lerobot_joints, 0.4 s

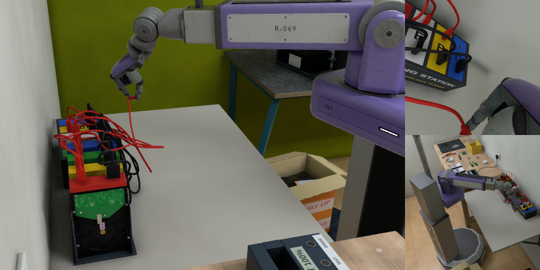R joints 54 85 59 -16 -56 -5, 375 -528 146, -34 -8 -94, 62 -77 -16, 0, tips 14 35 122, 16 60 122, 7 33 71, -8 29 65, -17 31 57. Torso joints 705. Base. Camera 914 566 604, -52 -74 -43, -82 57 2
{"j1.pos": 54.3, "j2.pos": 84.9, "j3.pos": 59.2, "j4.pos": -15.8, "j5.pos": -56.1, "j6.pos": -5.1, "grip.pos": 0, "thumb_x.pos": 14.2, "thumb_y.pos": 35.2, "thumb_z.pos": 121.9, "index_x.pos": 16.1, "index_y.pos": 59.9, "index_z.pos": 121.8, "middle_x.pos": 6.6, "middle_y.pos": 32.8, "middle_z.pos": 71.0, "ring_x.pos": -7.7, "ring_y.pos": 29.2, "ring_z.pos": 64.7, "little_x.pos": -17.2, "little_y.pos": 30.8, "little_z.pos": 57.0, "t1.pos": 704.7, "forward.pos": 0.0, "left.pos": 0.0, "turn_left.pos": 0.0}

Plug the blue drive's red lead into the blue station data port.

{"j1.pos": 64.6, "j2.pos": 89.2, "j3.pos": 146.8, "j4.pos": 24.8, "j5.pos": -67.8, "j6.pos": -34.7, "grip.pos": 0, "thumb_x.pos": 17.1, "thumb_y.pos": 54.1, "thumb_z.pos": 114.0, "index_x.pos": 19.1, "index_y.pos": 42.8, "index_z.pos": 115.8, "middle_x.pos": 6.6, "middle_y.pos": 32.8, "middle_z.pos": 70.7, "ring_x.pos": -7.9, "ring_y.pos": 29.3, "ring_z.pos": 63.8, "little_x.pos": -16.3, "little_y.pos": 30.8, "little_z.pos": 58.0, "t1.pos": 704.6, "forward.pos": -0.1, "left.pos": 0.2, "turn_left.pos": 0.0}
